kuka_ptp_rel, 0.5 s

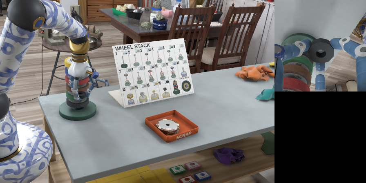R joints 25 26 85 120 -30 61 -123, 305 253 153, 0 0 -100, -95 -30 0, 35, tips 0 -25 146, 24 13 146, -21 12 145. Torso joints 533. Base. Camera 477 -881 732, 4 90 -44, 100 -2 6

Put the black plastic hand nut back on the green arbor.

PTP_REL {A1 -4.18, A2 -0.04, A3 7.64, A4 -17.21, A5 3.50, A6 18.73, A7 -11.24}
GRIP(19.9)
SET_index({index_x 0.8, index_y 0.7, index_z 1.1})
SET_middle({middle_x -0.9, middle_y 0.6, middle_z 1.0})
